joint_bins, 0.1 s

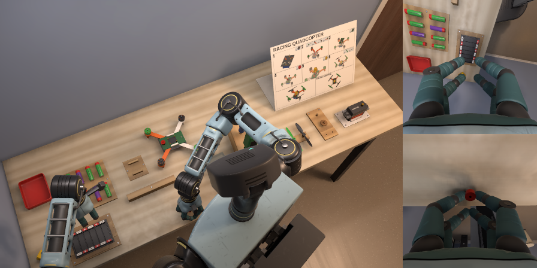R joints 74 20 -112 119 -109 69 33, 238 -5 25, -16 6 -99, -35 -94 0, 13, tips 19 -13 130, 19 15 131, -19 5 131, -19 -7 130. L joints 118 67 -109 115 -77 92 -144, 423 279 270, 0 0 -100, -98 18 0, 16, tips 19 16 131, 19 -16 131, -19 -16 131, -19 16 131. Torso joints 732. Base. Camera -68 323 1477, 31 -36 -88, -72 -69 3

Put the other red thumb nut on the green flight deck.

133 130 134 134 135 133 129 1 128 128 128 128 128 128 128 128 128 128 128 128 128 128 128 128 128 128 128 38 128 128 128 128 128 128 128 128 128 128 128 128 128 128 128 128
